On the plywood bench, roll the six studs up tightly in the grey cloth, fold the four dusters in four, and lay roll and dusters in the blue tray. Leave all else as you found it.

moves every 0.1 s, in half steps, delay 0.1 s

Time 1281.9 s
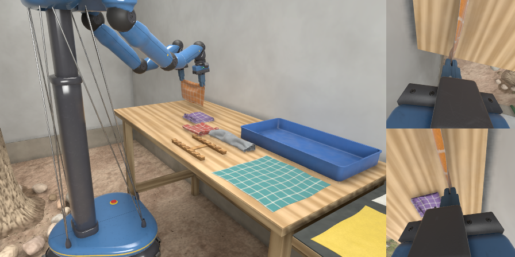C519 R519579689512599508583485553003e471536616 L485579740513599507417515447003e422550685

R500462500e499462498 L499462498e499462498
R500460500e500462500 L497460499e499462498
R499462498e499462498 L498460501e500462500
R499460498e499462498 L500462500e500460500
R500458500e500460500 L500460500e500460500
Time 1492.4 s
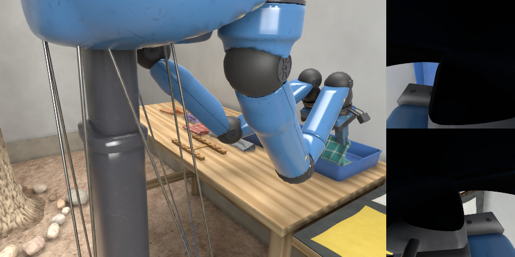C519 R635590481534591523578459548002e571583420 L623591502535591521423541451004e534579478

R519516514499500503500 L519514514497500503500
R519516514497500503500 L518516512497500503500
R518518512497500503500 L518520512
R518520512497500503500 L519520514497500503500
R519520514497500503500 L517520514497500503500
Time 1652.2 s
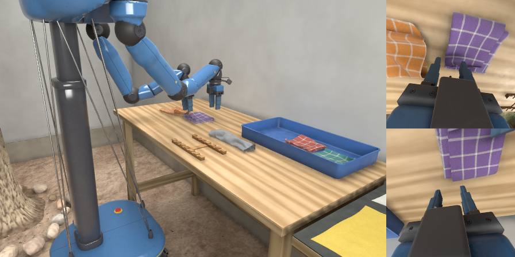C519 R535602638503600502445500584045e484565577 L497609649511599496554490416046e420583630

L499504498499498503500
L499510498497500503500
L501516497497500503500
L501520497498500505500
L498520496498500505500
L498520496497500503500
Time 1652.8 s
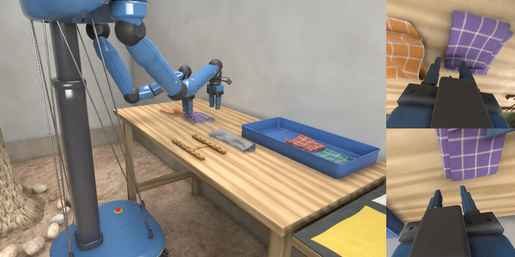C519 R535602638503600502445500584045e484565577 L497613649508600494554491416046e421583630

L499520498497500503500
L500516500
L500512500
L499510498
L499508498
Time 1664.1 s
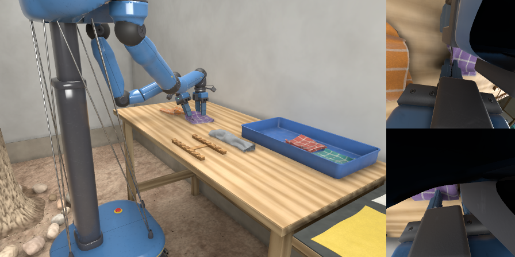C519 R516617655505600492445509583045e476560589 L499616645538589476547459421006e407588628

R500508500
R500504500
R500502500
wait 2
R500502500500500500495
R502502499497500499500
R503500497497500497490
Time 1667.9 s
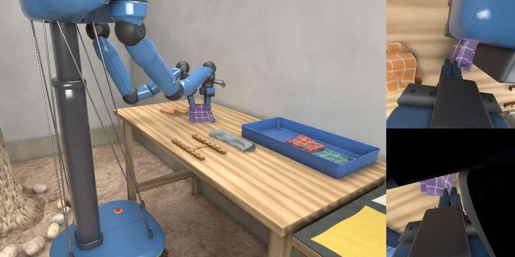C519 R524606647499600507467493594008e480566580 L504604644526596498532489406006e420583628

R517472484519524505500 L512472497524520505500
R517472484519524505500 L514474496524520505500
R515472485521524504500 L513474499525522502500
R513472485521526504500 L512476501525522502500
R513472485521526502500 L512476501523522503500
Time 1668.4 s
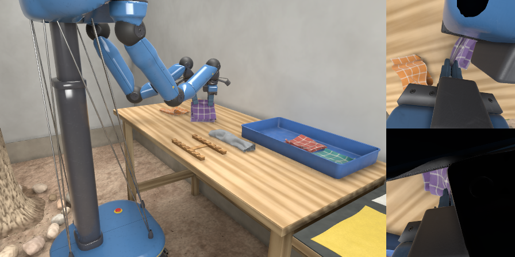C519 R529598642498596528490472596008e481571571 L508596643524596517511515402006e426581625

R511474486520526500500 L510476502523522503500
R508476488518526501500 L506478504522524501500
R504476489516524502500 L504478505520524500500
R500478491515524500500 L501480506517522499500
R496478491513526501500 L499482507517522499500
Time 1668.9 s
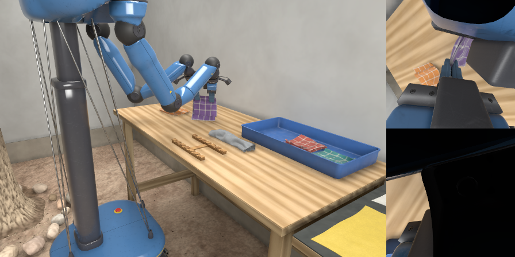C519 R530591639506590543513457589008e479576564 L511590644528591530490534407006e428580622

R493478488513526501500 L496482506517524499500
R490478487513528499500 L495480504516526497500
R487478486513528499500 L493480503514526498500
R485478485513528499500 L490482502514526498500
R482480484510530498500 L489482500516526497500
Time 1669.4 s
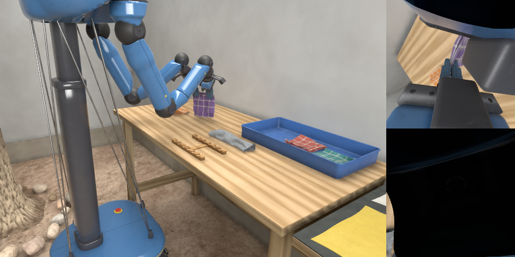C519 R528586636518584551534446577008e473581559 L510585645537586536470548418006e424582621

R480480485510530498500 L488482499514526498500
R480480485510528498500 L488482499512526497500
R479482483509528496500 L489482500511526495500
R478484484507526497500 L488484499512526497500
R478484485507524497500 L488486497512524497500
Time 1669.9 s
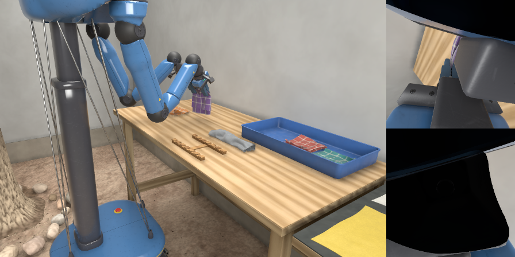C519 R522580631535579551552439560007e464585554 L507580645549579535453559434006e418585621

R479486487505524498500 L489488496509522496500
R479486487505524498500 L492488497507522497500
R482488488504520498500 L490490498506520499500
R483490490504518498500 L490490498506516499500
R485492491502516499500 L492492497506514499500
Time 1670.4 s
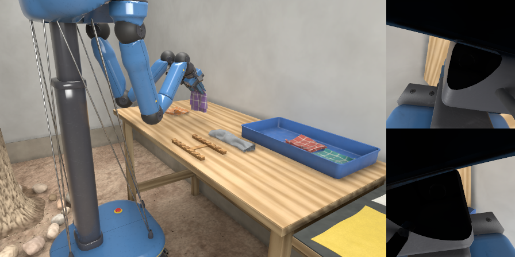C519 R517577628547575546562435544007e458587551 L504577644558576530442564450006e412587621

R488494492501512502500 L494496496504512500500
R493496494501506502500 L497498497
R499498498500502500500 L499498498500502500500
R500500500
R500500500
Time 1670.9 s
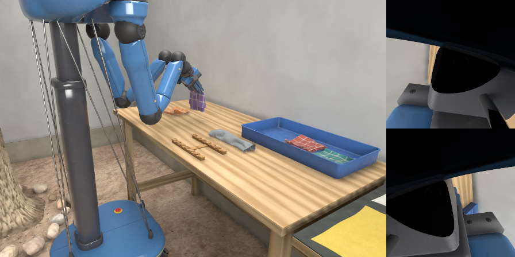C519 R514576626550575543565435539007e457587551 L503576643560575528439566456006e410587621

hold
hold
hold
hold
B500499500
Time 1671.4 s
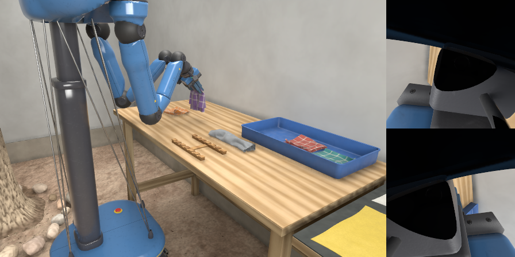C519 R514576626550575543565435539007e457587551 L503576643560575528439566456006e410587621

B500495500
L500500500 B500488500
B500481500
B500473500
B500466500
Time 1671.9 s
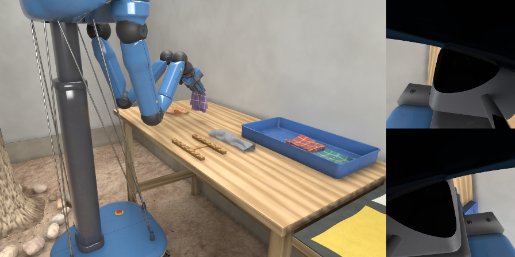C519 R517576622550575543565435539007e459587547 L506576639560575528439566456006e413587617

B500459500
B501454500
B501449500
B500445500
B500442501
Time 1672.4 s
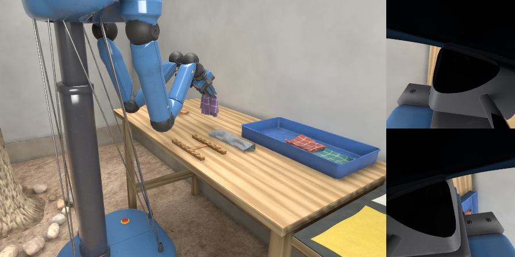C519 R531576601550575543565435539007e472587528 L520576617560575528439566456006e426587598

B501440501
B500438500
B500438500
B500439500
B501441500
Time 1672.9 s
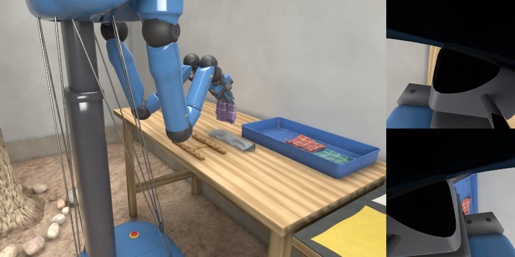C519 R550576572550575543565435539007e491587500 L538576589560575528439566456006e444587570

B501443500
B500447500
B500452500
B500458500
B500464500
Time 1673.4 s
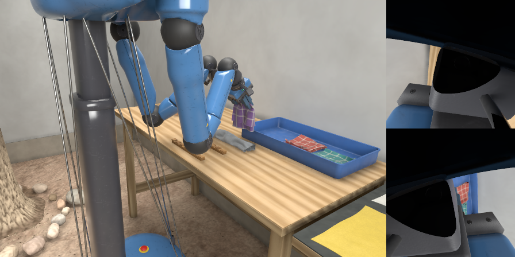C519 R566576547550575543565435539007e507587474 L555576564560575528439566456006e461587545

B500470500
B501478500
B500485501
hold
hold
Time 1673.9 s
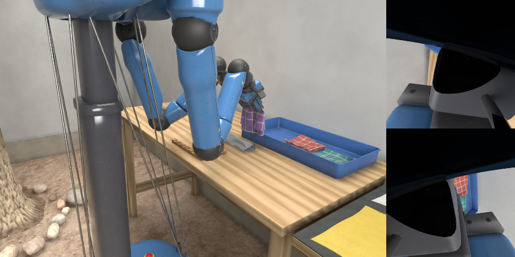C519 R574576537550575543565435539007e516587462 L562576554560575529439566456006e469587532

hold
hold
hold
hold
hold
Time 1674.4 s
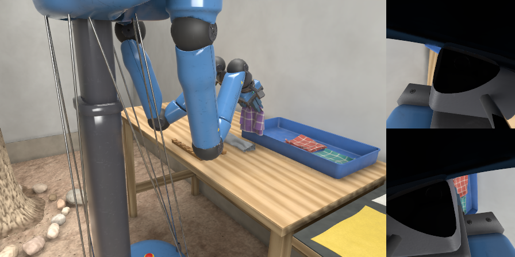C519 R573576537550575543565435539007e516587462 L561576554560575528439566456006e469587532

hold
hold
hold
hold
hold
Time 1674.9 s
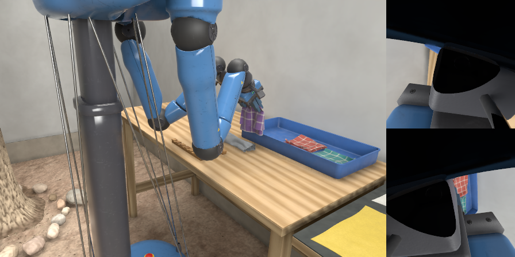C519 R573576537550575543565435539007e516587462 L561576554560575528439566456006e469587532

R500508500499500503500 L500508500499500503500
R501520502497500503500 L501520502497502503500
R503528503495502504500 L504528505495502504500
R504530505496502506500 L507530506496502506500
R507528506497500508500 L507530506497502508500
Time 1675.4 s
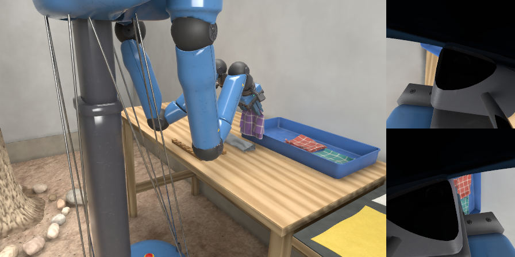C519 R573580538548578541567437540007e516587461 L562581555558577526437563455006e468587532

R509528505495500509500 L509528505495502509500
R511522506494500507500 L512522508494500507500
R515516509496500506500 L514516511496500506500
R518512512496502506500 L518512512496502506500
R522510515496502506500 L522512515496502506500
